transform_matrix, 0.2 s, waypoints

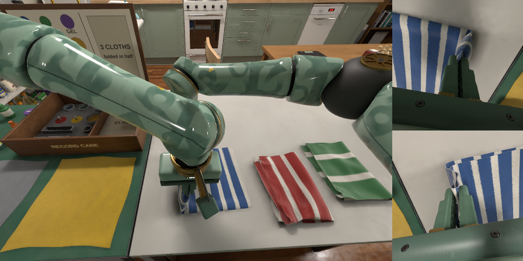R 532 41 841, 0 9 -100, 9 -99 -8, 7. L 383 18 850, 2 6 -100, -8 99 6, 3. Base. Head 0 46. Camera 220 0 1216, 70 0 -72, 0 -100 0
right matrix: 0.996 0.092 0.004 0.532 0.091 -0.992 0.085 0.041 0.012 -0.085 -0.996 0.841; gripper: 0.007
left matrix: -0.996 -0.084 0.023 0.383 -0.083 0.995 0.062 0.018 -0.028 0.060 -0.998 0.850; gripper: 0.003
base: 0.000 0.000 0.000
head: 0.000 0.800

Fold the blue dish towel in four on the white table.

right matrix: 0.996 0.091 0.003 0.534 0.090 -0.989 0.120 0.020 0.014 -0.119 -0.993 0.842
left matrix: -0.996 -0.083 0.017 0.386 -0.082 0.996 0.038 -0.005 -0.020 0.037 -0.999 0.852; gripper: 0.000
base: 0.000 0.000 -0.001
